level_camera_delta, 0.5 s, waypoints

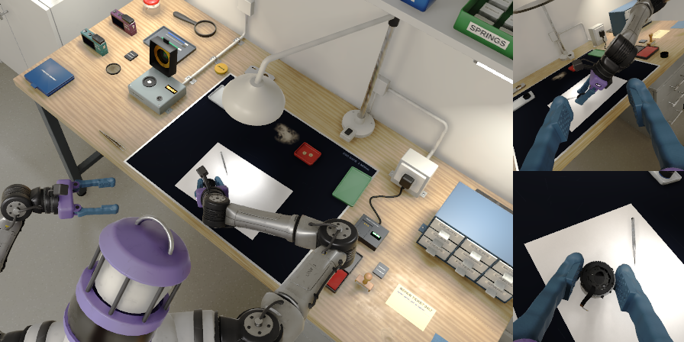R -66 1332 822, -13 62 78, 98 -1 18, 33. L -295 1133 656, 95 21 24, 24 2 -97, 60. Camera 2169, 5 84 55, 100 -6 0

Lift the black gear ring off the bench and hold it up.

R525498476499432501491 L540551534497507516500
